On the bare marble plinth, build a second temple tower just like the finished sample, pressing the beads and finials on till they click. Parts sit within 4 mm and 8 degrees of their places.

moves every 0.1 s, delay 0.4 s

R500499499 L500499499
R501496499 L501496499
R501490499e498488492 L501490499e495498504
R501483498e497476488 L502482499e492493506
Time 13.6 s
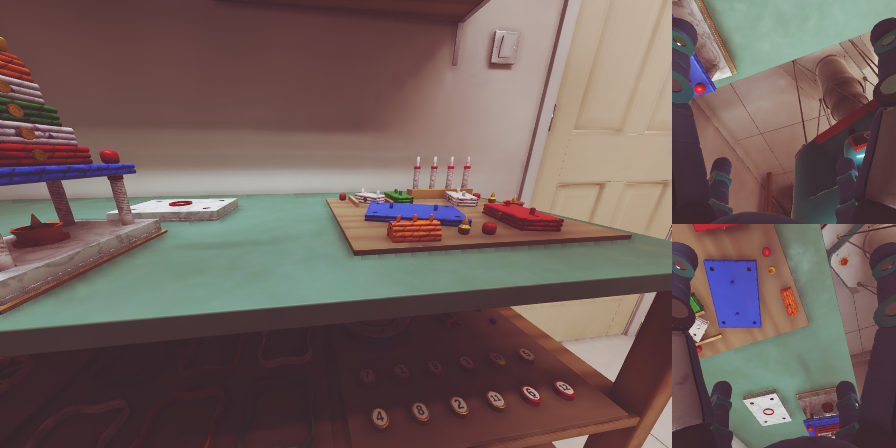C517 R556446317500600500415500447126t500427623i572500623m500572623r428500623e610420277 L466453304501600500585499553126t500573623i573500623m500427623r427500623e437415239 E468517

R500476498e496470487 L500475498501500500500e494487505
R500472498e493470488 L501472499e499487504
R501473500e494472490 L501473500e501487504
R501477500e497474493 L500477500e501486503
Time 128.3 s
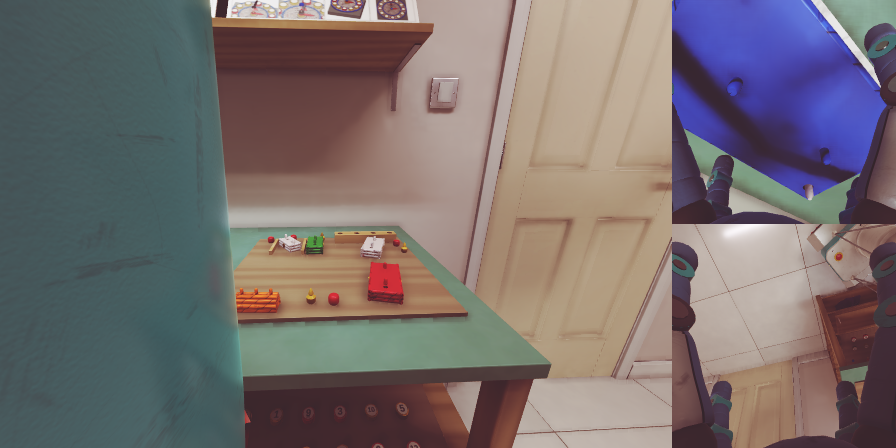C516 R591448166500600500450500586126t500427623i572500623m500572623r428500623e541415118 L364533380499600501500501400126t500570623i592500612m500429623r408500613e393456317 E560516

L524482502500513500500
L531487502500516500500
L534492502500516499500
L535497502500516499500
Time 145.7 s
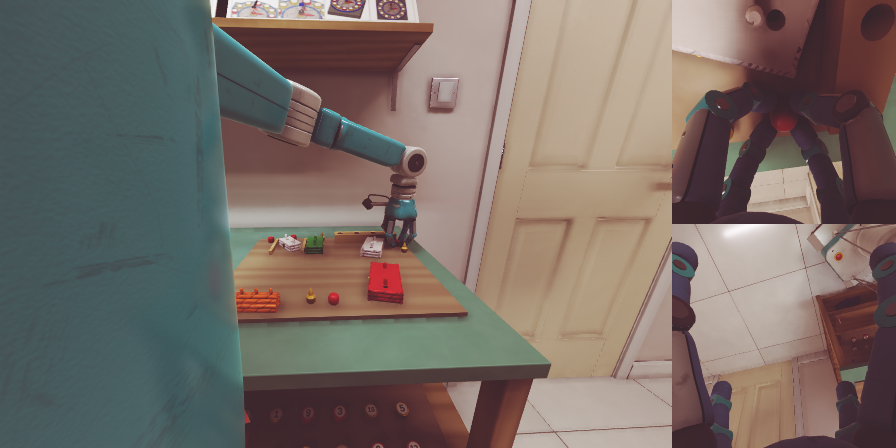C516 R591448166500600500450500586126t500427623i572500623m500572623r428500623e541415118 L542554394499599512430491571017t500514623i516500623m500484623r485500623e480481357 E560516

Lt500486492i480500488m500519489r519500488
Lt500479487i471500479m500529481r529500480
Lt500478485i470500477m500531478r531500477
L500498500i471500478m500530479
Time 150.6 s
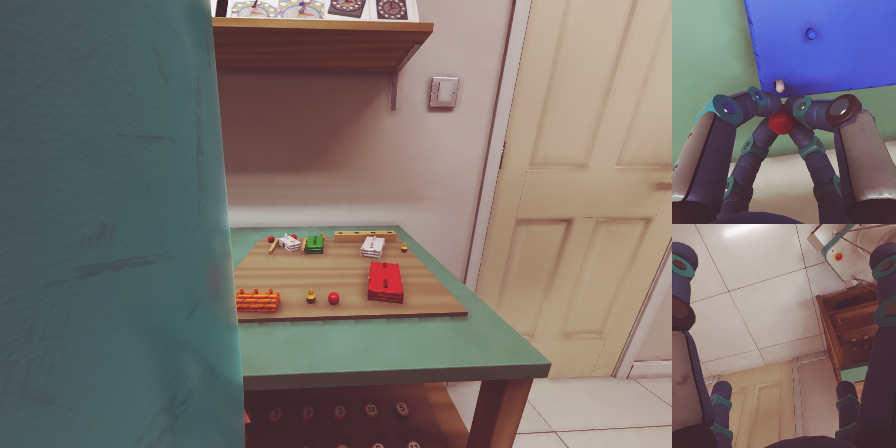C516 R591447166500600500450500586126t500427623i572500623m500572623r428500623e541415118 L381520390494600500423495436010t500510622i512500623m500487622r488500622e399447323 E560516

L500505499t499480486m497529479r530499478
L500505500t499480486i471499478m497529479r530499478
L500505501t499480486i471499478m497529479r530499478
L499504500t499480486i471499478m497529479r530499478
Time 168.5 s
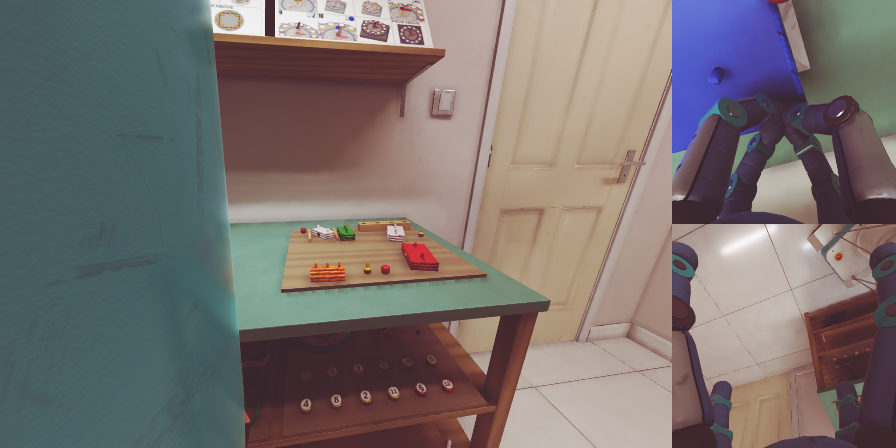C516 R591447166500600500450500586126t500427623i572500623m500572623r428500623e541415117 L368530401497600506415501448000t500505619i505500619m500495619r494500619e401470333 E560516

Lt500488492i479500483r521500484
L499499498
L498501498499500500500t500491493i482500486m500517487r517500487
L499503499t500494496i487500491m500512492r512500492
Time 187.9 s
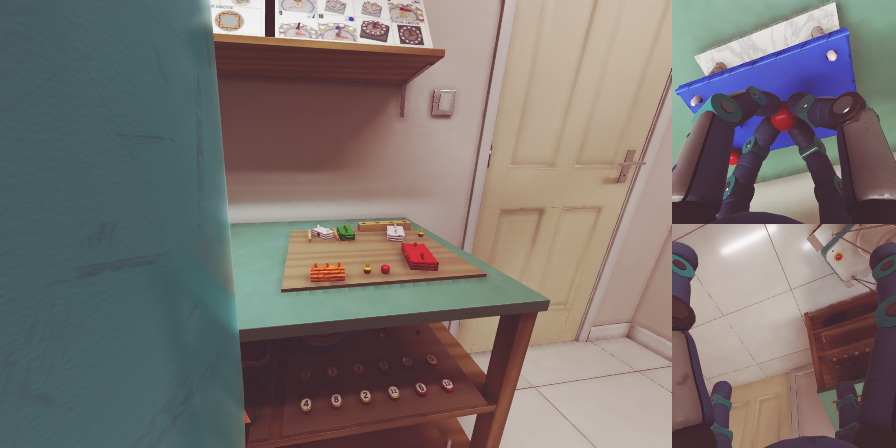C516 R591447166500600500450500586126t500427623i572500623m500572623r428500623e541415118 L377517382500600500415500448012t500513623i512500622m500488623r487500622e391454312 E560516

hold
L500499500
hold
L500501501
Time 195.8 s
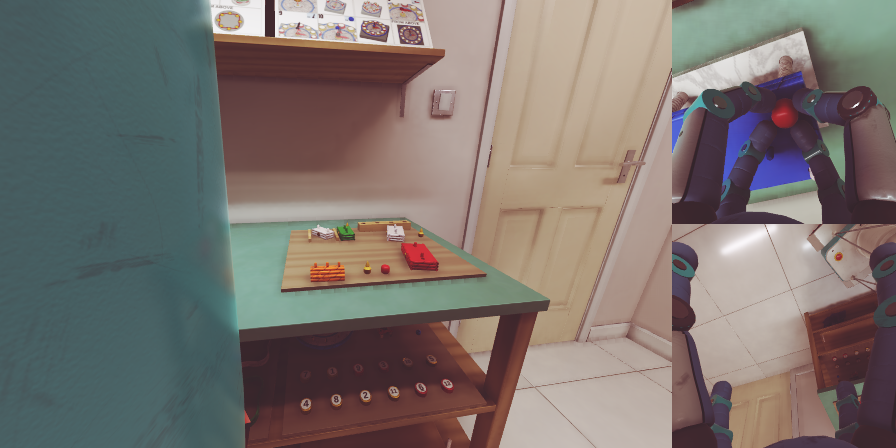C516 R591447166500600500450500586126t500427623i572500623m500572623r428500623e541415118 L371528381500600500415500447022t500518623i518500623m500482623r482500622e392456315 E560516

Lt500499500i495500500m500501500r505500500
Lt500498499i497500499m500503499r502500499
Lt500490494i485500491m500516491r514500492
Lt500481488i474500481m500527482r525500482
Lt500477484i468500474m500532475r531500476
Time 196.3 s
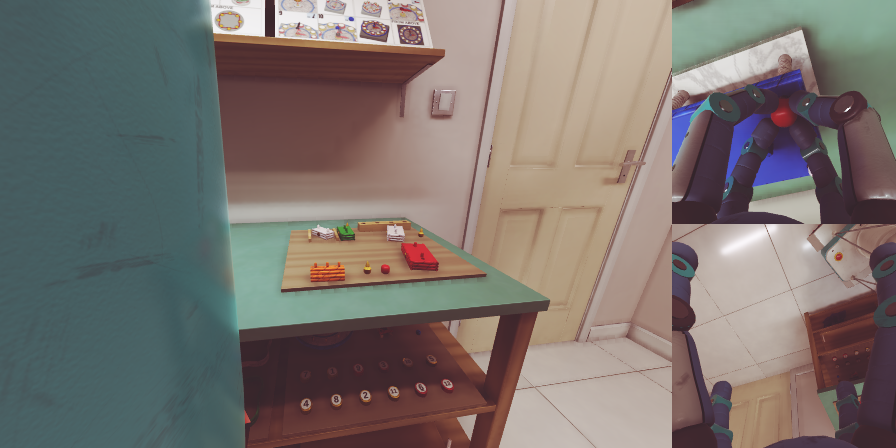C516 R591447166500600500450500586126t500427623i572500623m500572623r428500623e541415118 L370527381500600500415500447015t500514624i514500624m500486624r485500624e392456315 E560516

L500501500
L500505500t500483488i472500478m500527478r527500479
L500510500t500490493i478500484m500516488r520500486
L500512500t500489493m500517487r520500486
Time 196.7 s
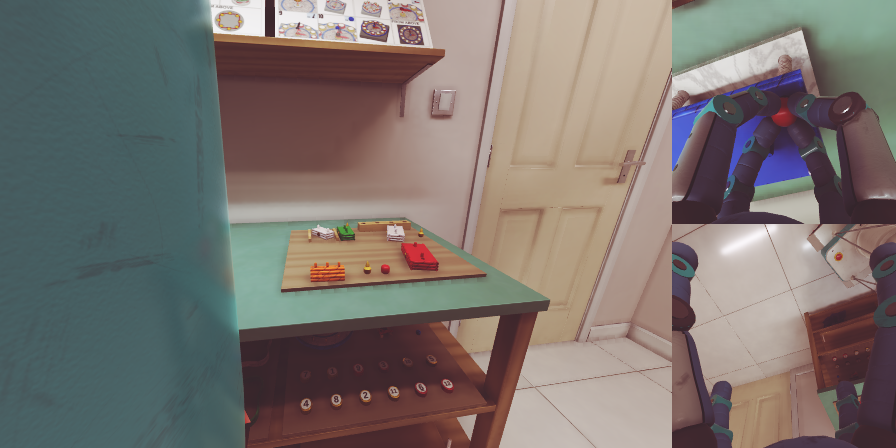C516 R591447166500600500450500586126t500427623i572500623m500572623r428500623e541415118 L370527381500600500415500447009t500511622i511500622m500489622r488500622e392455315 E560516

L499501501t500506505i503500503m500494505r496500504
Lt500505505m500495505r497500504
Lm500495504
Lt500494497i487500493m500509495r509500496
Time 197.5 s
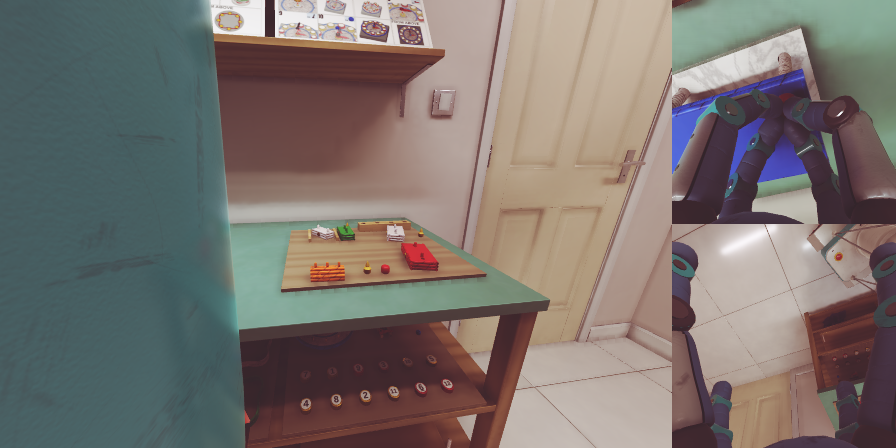C516 R591447166500600501450500586126t500427623i572500623m500572623r428500623e541415118 L370526382500600500415500447005t500509623i510500623m500491622r493500620e392455315 E560516

L502493500t500491494i485500490m500516490r508500494
L506484501t500502498i500500497m500502497r495500500
L522483505t500511501i512500502m500489501r486500504
L539489510500499501500t500512502i513500503m500488502r485500505
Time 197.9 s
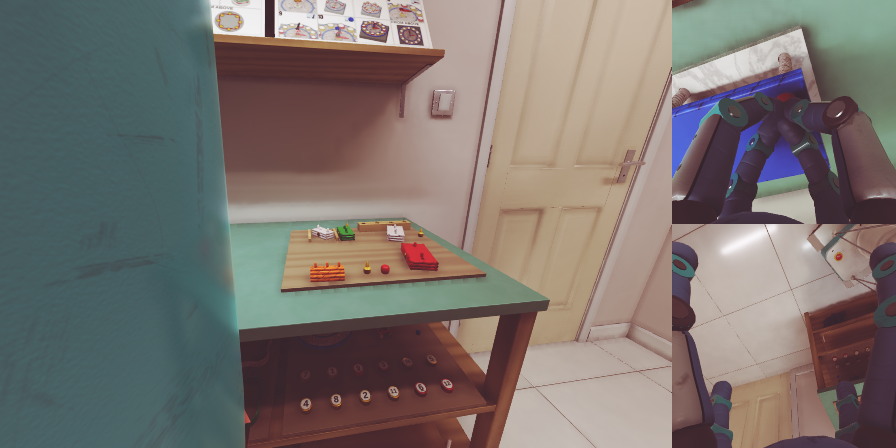C516 R591447166500600501450500586126t500427623i572500623m500572623r428500623e541415118 L370526382500600500415500447002t500508622i507500621m500492622r497500619e392455315 E560516

L549497514t500509502m500490502r487500504
L552502515500498500500i506500501
L553504514i503500500r497500500
L553504514500498500500
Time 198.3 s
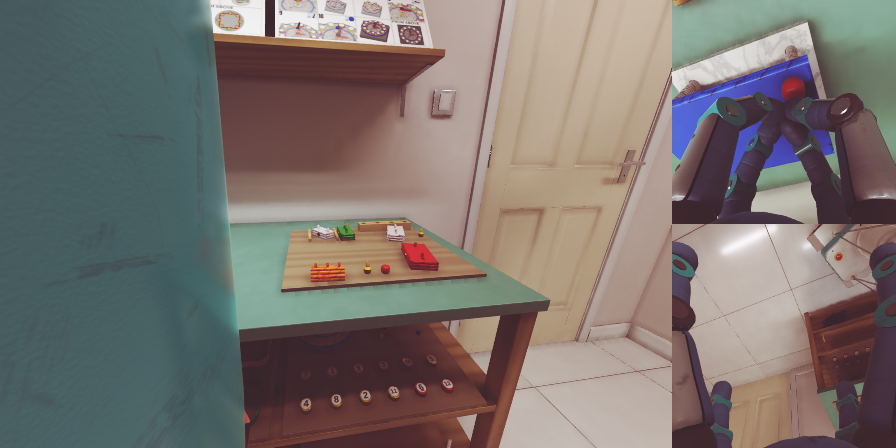C516 R591447166500600500450500586126t500427623i572500623m500572623r428500623e541415118 L377521383500600500415500447011t500513622i511500621m500488621r490500620e393451315 E560516

L553504514
L554505513500498500500
L554505510
L554504507500499500500
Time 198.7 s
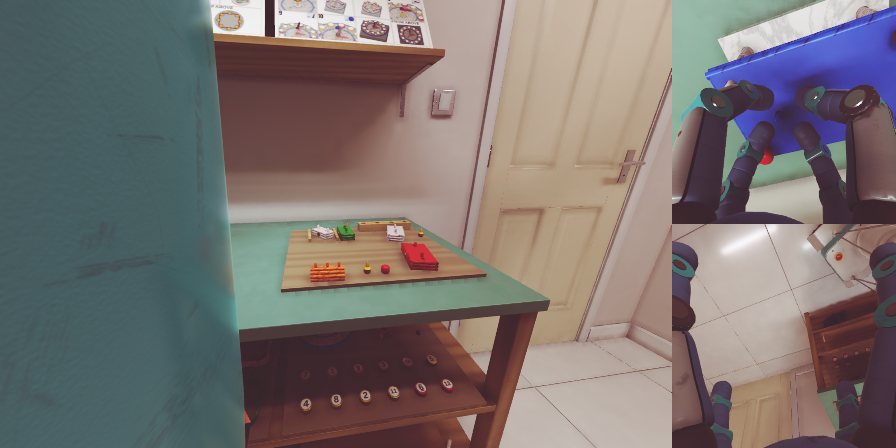C516 R591447166500600500450500586126t500427623i572500623m500572623r428500623e541415118 L399522389499600500416499445025t500520623i519500623m500481623r480500623e397449321 E560516

L554504503500498500500
L554504500
L554504497500499499500
L554504493500498499500
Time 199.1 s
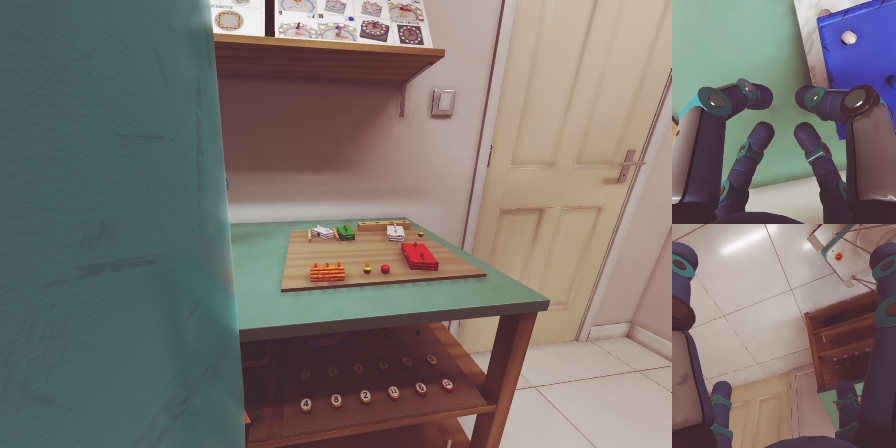C516 R591447166500600500450500586126t500427623i572500623m500572623r428500623e541415118 L423525395499600500418499443026t500520623i520500623m500481623r480500623e404449330 E560516

L554504491500498500500
L554505489
L553505487500499500500
L552504486500498500500
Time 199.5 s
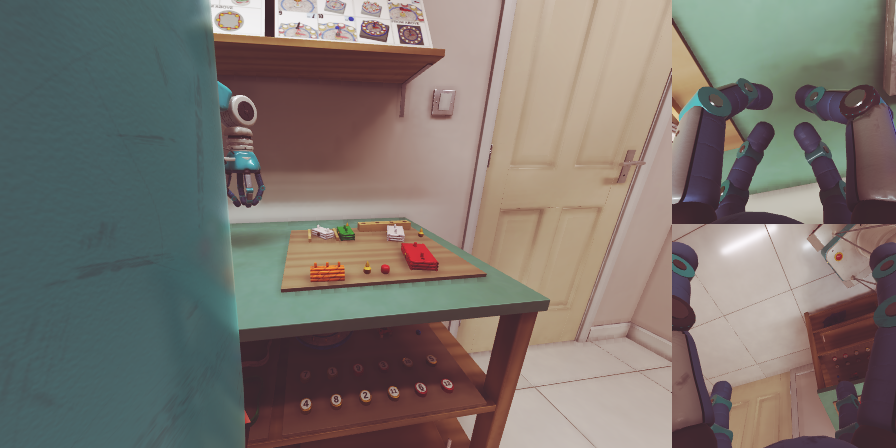C516 R591447166500600500450500586126t500427623i572500623m500572623r428500623e541415118 L446527394500600500419500441026t500520623i520500623m500481623r480500623e411451337 E560516

L552504483501498500500
L551505479
L549505476500498500500
L547504474
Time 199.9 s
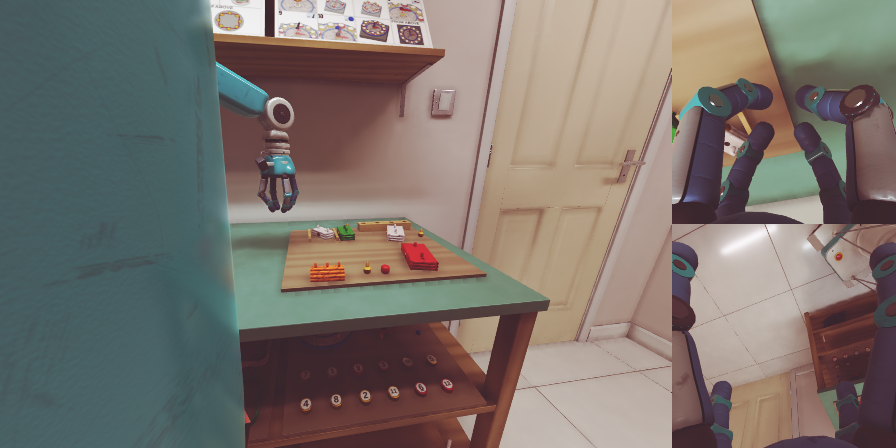C516 R591447166500600500450500586126t500427623i572500623m500572623r428500623e541415118 L470530389499600499421499439026t500520623i520500623m500481623r480500623e420454345 E560516

L545505471500498500500e527504512
L544505468
L543504466500499499500
L542505466500498500500
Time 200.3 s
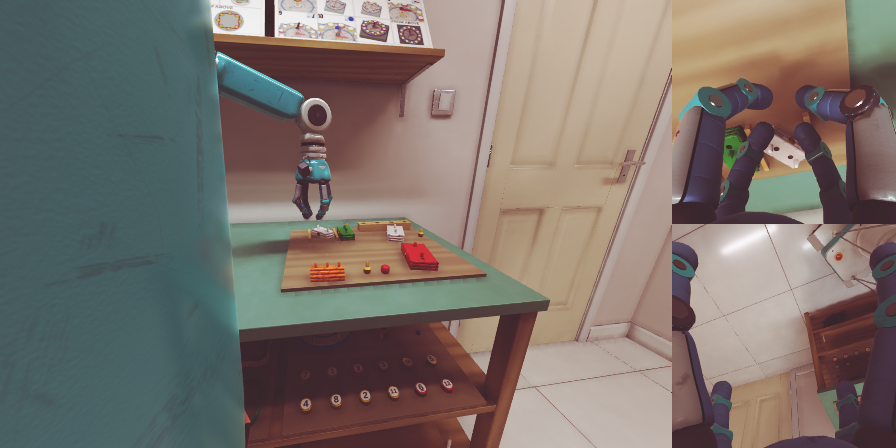C516 R591447166500600500450500586126t500427623i572500623m500572623r428500623e541415118 L489532382499600500422499437026t500520623i520500623m500481623r480500623e428456350 E560516

L541506468
L539508469500499500500
L526512478500499499500
L512516489
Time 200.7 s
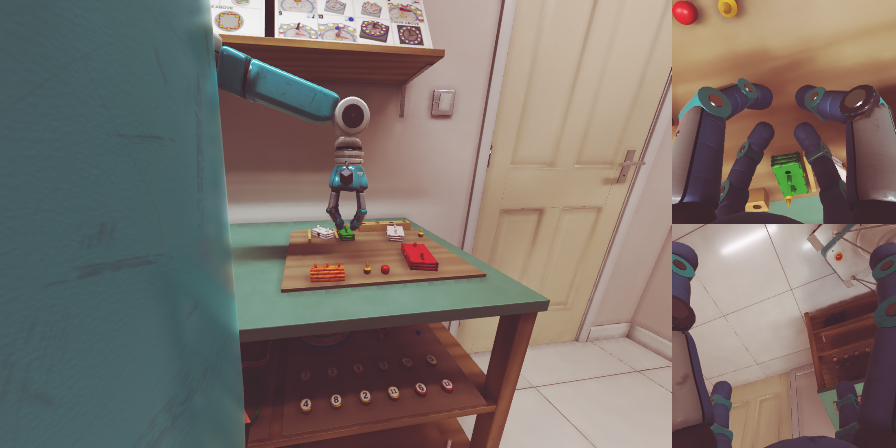C516 R591447166500600500450500586126t500427623i572500623m500572623r428500623e541415118 L511535366500600500424499435026t500520623i520500623m500481623r480500623e445460357 E560516

L503512497
hold
hold
hold
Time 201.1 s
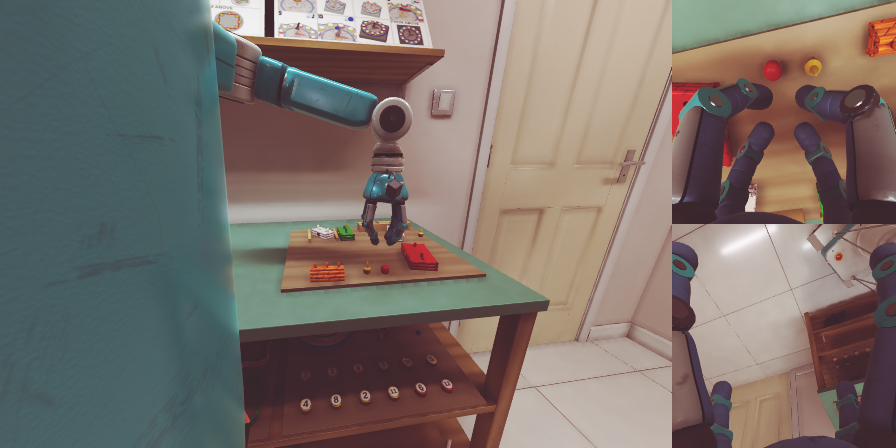C516 R591448166500600500450500586126t500427623i572500623m500572623r428500623e541415118 L525540355499600500425499434026t500520623i520500623m500481623r480500623e457464359 E559516

hold
hold
L501506499e504500500
L502515499
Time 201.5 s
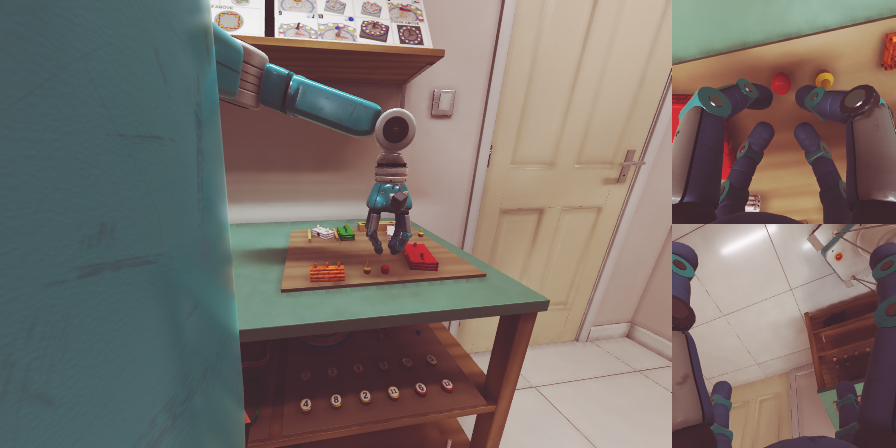C516 R591447166500600500450500586126t500427623i572500623m500572623r428500623e541415118 L525542355500600500425500434026t500520623i520500623m500481623r480500623e458464359 E560516

L502519500
L500520500501499500500
L499517500
L500512500
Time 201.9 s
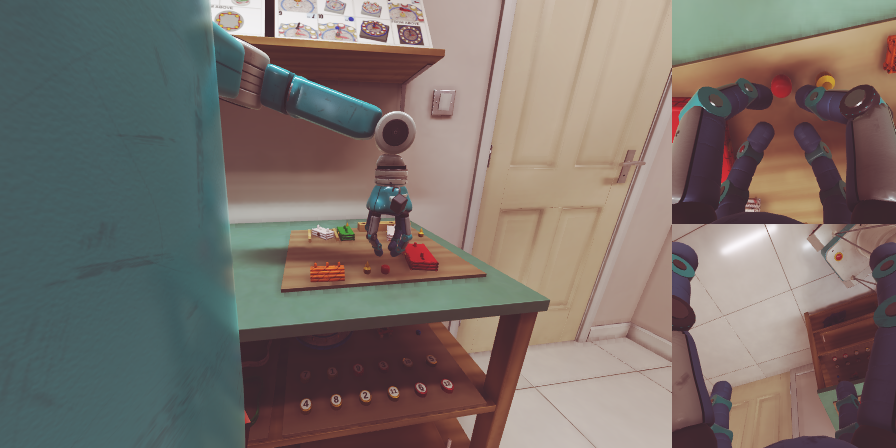C516 R591447166500600500450500586126t500427623i572500623m500572623r428500623e541415118 L526545355500600499425500434026t500520623i520500623m500481623r480500623e459465359 E560516

L500506500
hold
hold
hold
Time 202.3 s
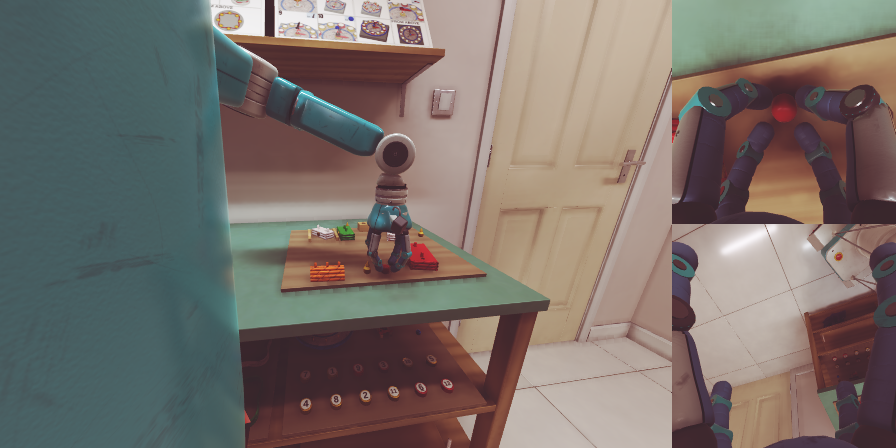C516 R591447166500600500450500586126t500427623i572500623m500572623r428500623e541415118 L526553355500600500426500433026t500520623i520500623m500481623r480500623e461468359 E560516

hold
L500498499t500496500i496500500m500504500r504500500
Lt500495500i495500500m500505500
Lt500495500m500505500r504500500
L499498500t500495500i495500500m500506500r505500500
Lt500495500i495500500m500505500r505500500
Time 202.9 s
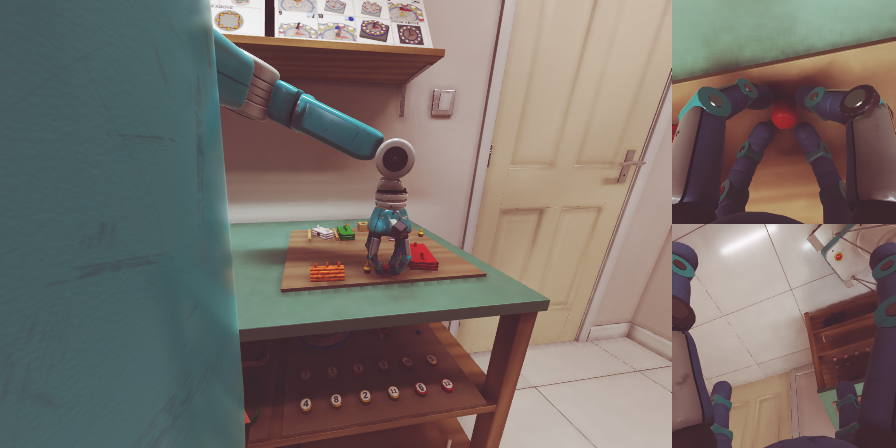C516 R591447166500600500450500586126t500427623i572500623m500572623r428500623e541415118 L526554355500600500426500433026t500520623i520500623m500481623r480500623e461469359 E560516

Lt500500499i495500500m500501500r505500500
Lt500497499i497500499m500505498r503500499
Lt500493496i491500495m500511494r509500495
Lt500489494i485500491m500517490r515500491
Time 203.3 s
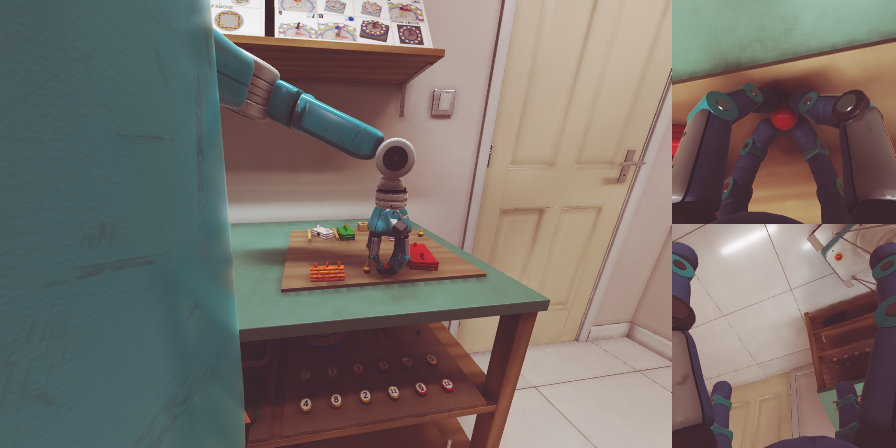C516 R591447166500600500450500586126t500427623i572500623m500572623r428500623e541415118 L526553355500600500426500433015t500514624i515500623m500485624r485500623e461469359 E560516

Lt500488493i483500490m500518489r517500490
Li484500491m500518490r516500491
Lm500517491
L500495500t500489495
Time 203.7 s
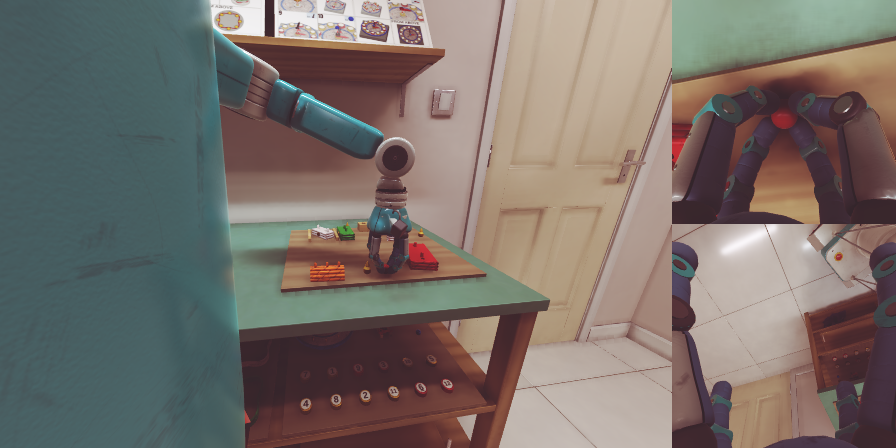C516 R591447166500600500450500586126t500427623i572500623m500572623r428500623e541415118 L526553355500600500426500433013t500513623i513500623m500487623r486500623e461469359 E560516

L498489500
L493479502
L485473503
L471475507
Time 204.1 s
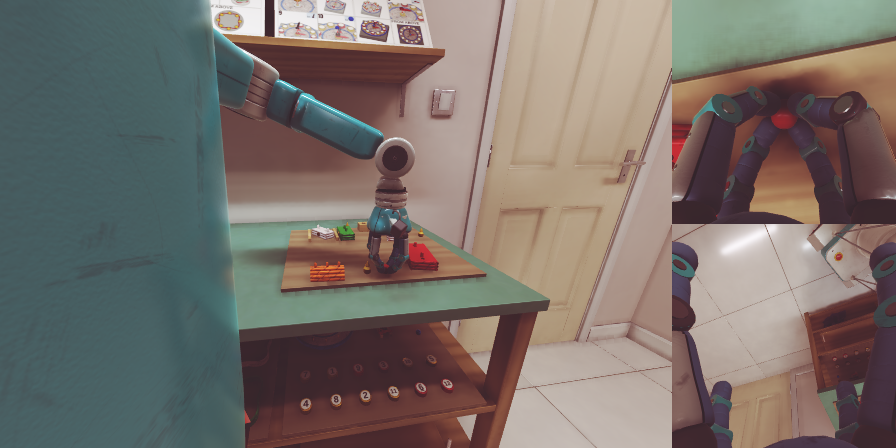C516 R591447166500600500450500586126t500427623i572500623m500572623r428500623e541415118 L526553355500600500426500433012t500513623i512500623m500487623r487500623e461468359 E560516

L458480510
L451484511499500500500
L450486511
L450487511
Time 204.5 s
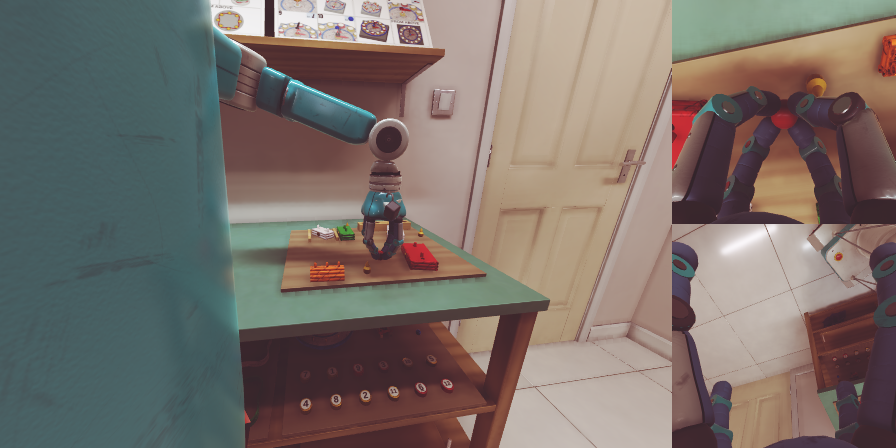C516 R591447166500600500450500586126t500427623i572500623m500572623r428500623e541415118 L519543357500600501425500433012t500513623i513500623m500487623r487500623e452463358 E560516

L450487512
L450487512
L450487512
L450487512
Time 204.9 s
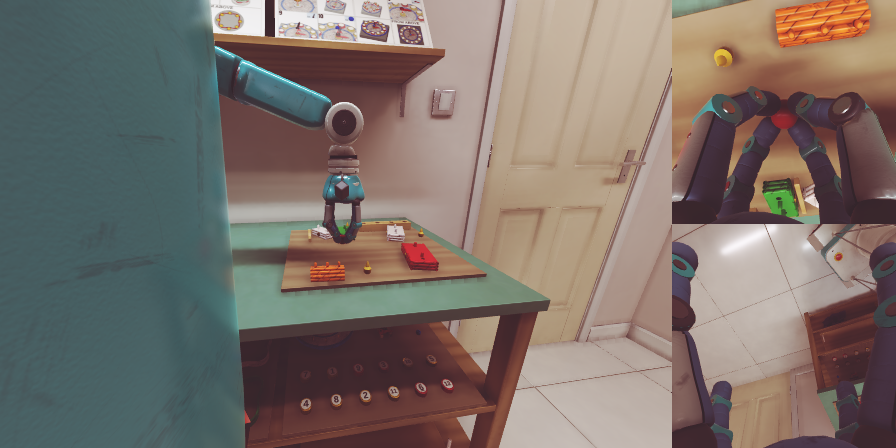C516 R591447166500600500450500586126t500427623i572500623m500572623r428500623e541415118 L498537362500600500425500433012t500513623i513500623m500487623r487500623e432457352 E560516

L450487512499500500500e466492471
L450487512
L451486512
L450486512
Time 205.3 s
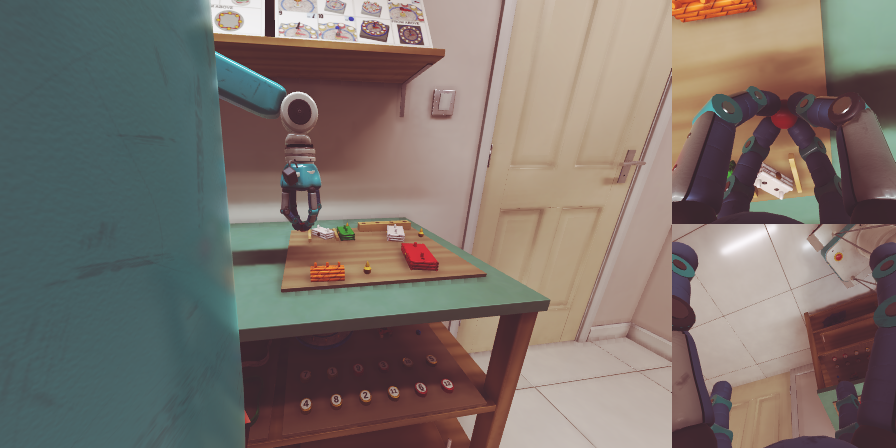C516 R591447166500600500450500586126t500427623i572500623m500572623r428500623e541415118 L477532367500600500425500433012t500513623i513500623m500487623r487500623e415451341 E560516

L451487512500500500500
L450487512e482499476
L450487512
L451487512
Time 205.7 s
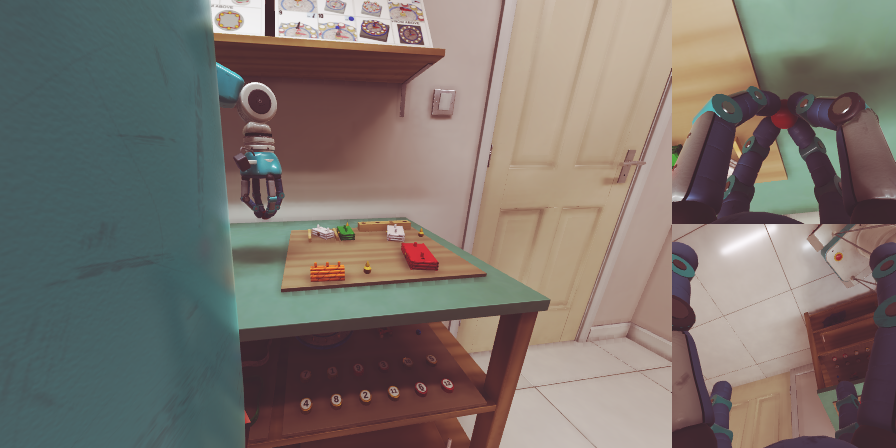C516 R591447166500600500450500586126t500427623i572500623m500572623r428500623e541415118 L455526372500600500425500433012t500513623i513500623m500487623r487500623e403449329 E560516

L451487512
L450487512500500500500
L450487512
L452488512
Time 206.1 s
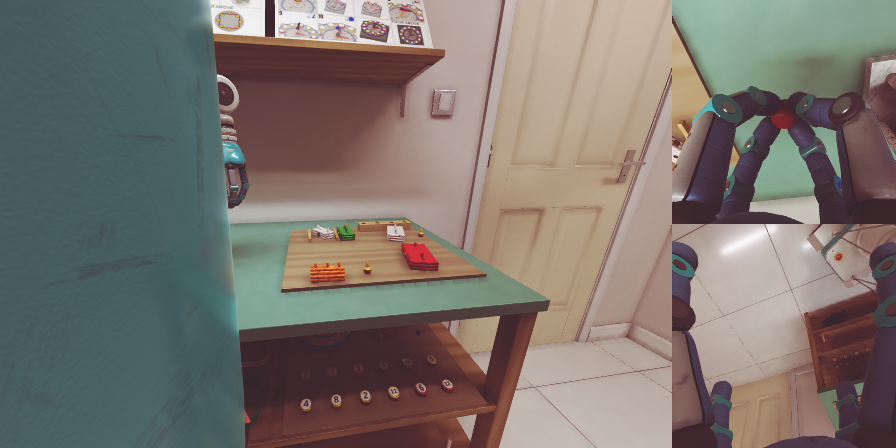C516 R591447166500600500450500586126t500427623i572500623m500572623r428500623e541415118 L434521377500600500425500433012t500513623i513500623m500487623r487500623e396448319 E560516

L457492511
L471502508
L486511504e499506503
L495509502e499505502
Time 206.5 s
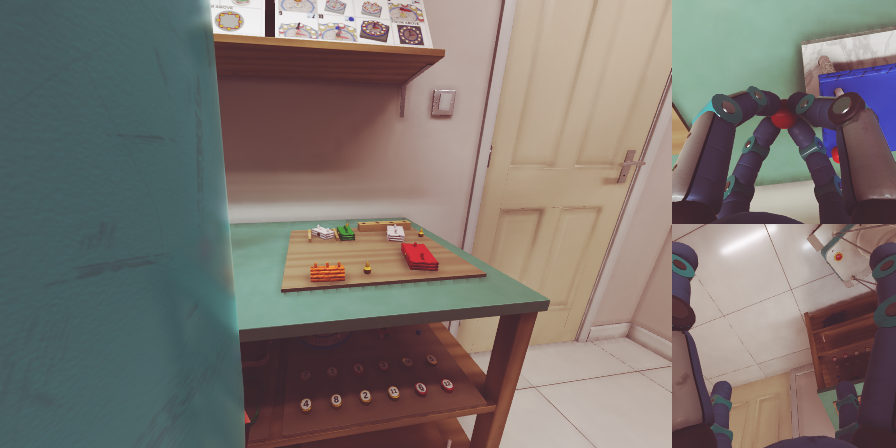C516 R591447166500600500450500586126t500427623i572500623m500572623r428500623e541415118 L415517382501600500425500433012t500513623i513500623m500487623r487500623e394448315 E560516

Le499503500
hold
hold
hold
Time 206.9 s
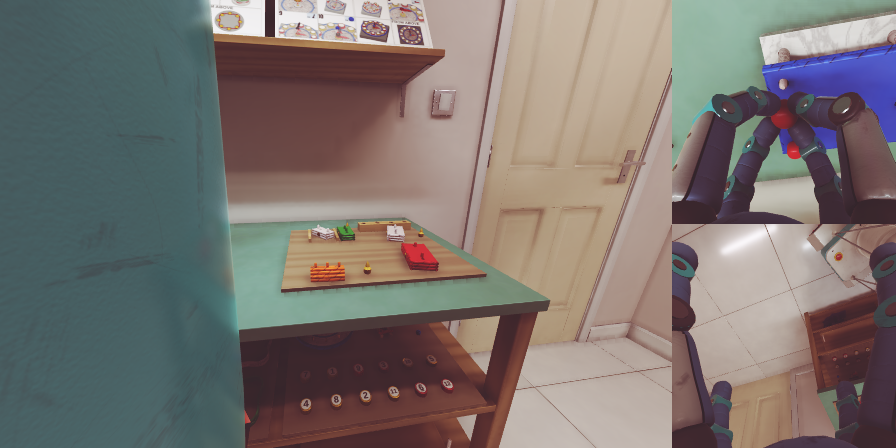C516 R591447166500600500450500586126t500427623i572500623m500572623r428500623e541415118 L404519385500600500425500434012t500513623i513500623m500487623r487500623e393450315 E560516

L501501500
L501504500
L501505500
L500505500
L500504500
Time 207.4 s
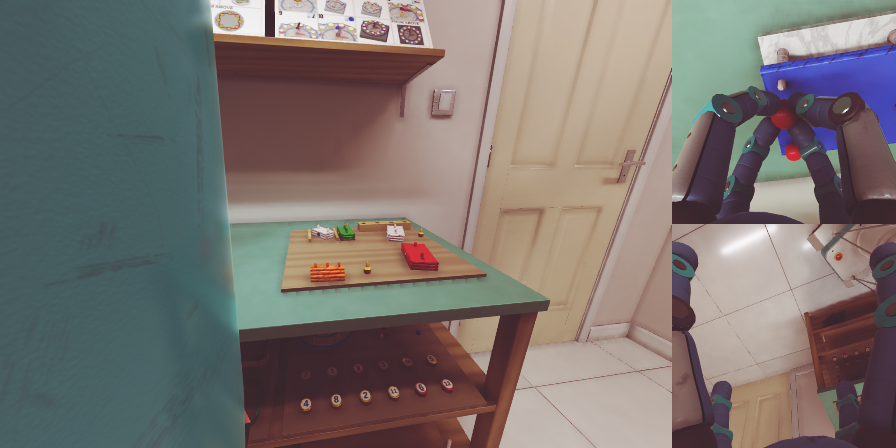C516 R591447166500600500450500586126t500427623i572500623m500572623r428500623e541415118 L404519385500600500425500433012t500513623i513500623m500487623r487500623e393451315 E560516

L501504500
L501505501
L500505501
L500504500
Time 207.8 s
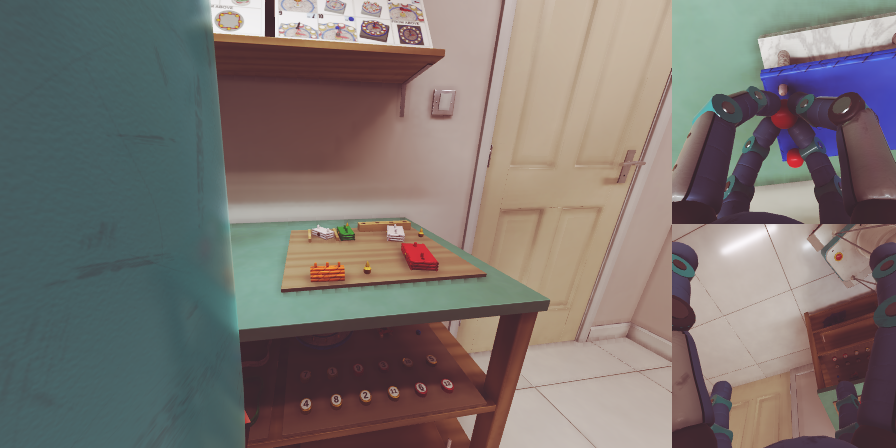C516 R591447166500600500450500586126t500427623i572500623m500572623r428500623e541415118 L404521385500600500425500433012t500513623i513500623m500487623r487500623e393451316 E560516

L501504500t500489493i484500490m500516491
L501505500
L500505500
L500505500
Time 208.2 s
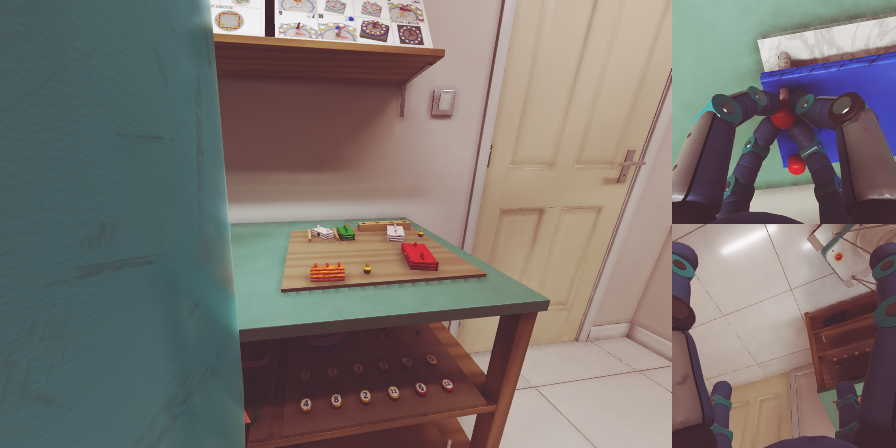C516 R591447166500600500450500586126t500427623i572500623m500572623r428500623e541415118 L404524385500600500425500433012t500513623i513500623m500487623r487500623e394451316 E560516

L500505500
L500505500
L500503500
L499501500
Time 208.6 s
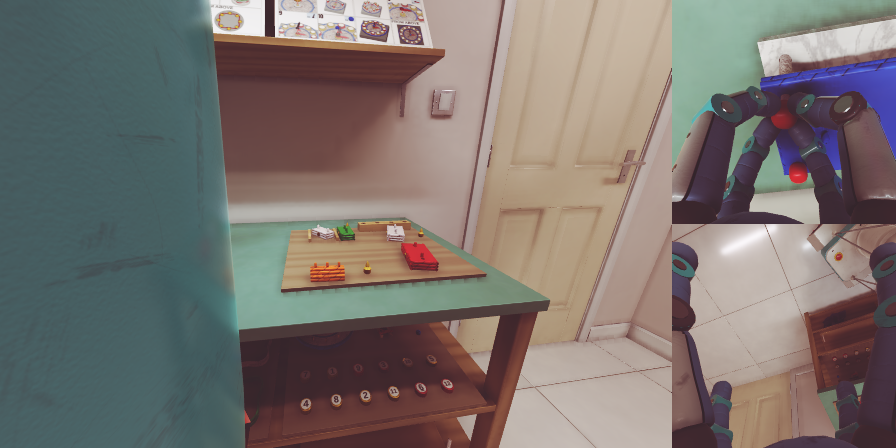C516 R591447166500600500450500586126t500427623i572500623m500572623r428500623e541415118 L405526385500600500425500433012t500513622i512500623m500487623r487500623e394452317 E560516

hold
hold
L500499500t500491496i486500493m500514493r513500493
L500498500t500496498i494500497m500506497r506500497
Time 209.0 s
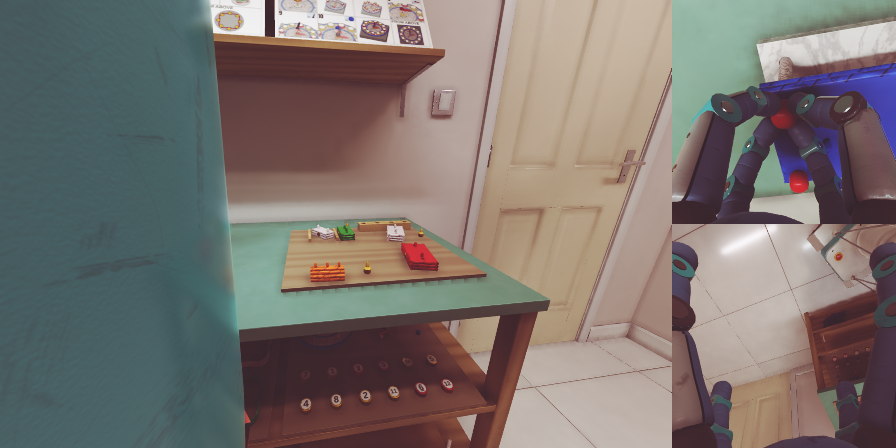C516 R591447166500600500450500586126t500427623i572500623m500572623r428500623e541415118 L405528385500600500425500434012t500513622i512500623m500487623r487500623e394452318 E560516

Lt500501500i501500500m500499500r499500500
Lt500502500i502500500m500498500r498500500
Lt500503500i503500500m500497500r497500500
hold
L500497500
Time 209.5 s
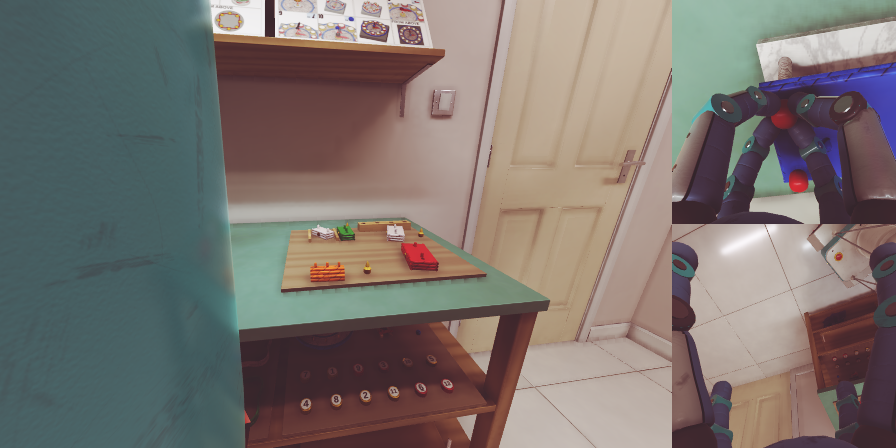C516 R591447166500600500450500586126t500427623i572500623m500572623r428500623e541415118 L405528385500600500425500434013t500513623i513500623m500487623r486500623e394452318 E560516

L500496500i502500500m500498500
Lt500501500r499500500
hold
hold
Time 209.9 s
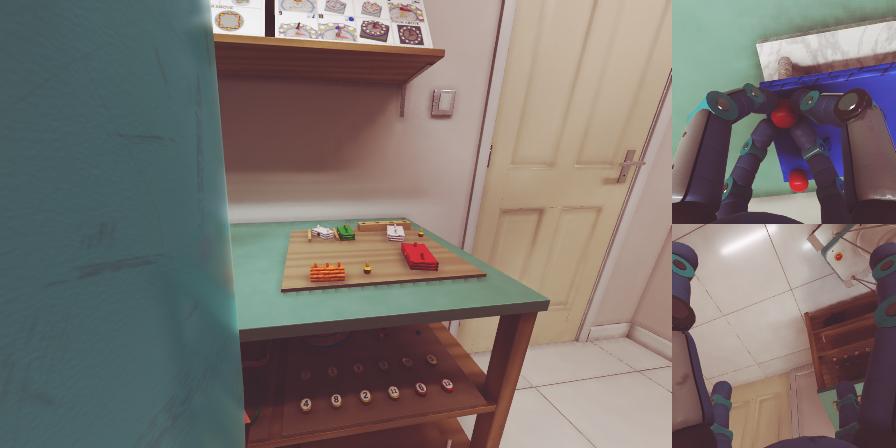C516 R591447166500600500450500586126t500427623i572500623m500572623r428500623e541415118 L405528385500600500425500433019t500516623i516500623m500484623r483500623e394452318 E560516

hold
Lt500496500i495500500m500506500r505500500
L500498500
Lt500496500r505500500
Lt500496500i495500500m500505499r505500500
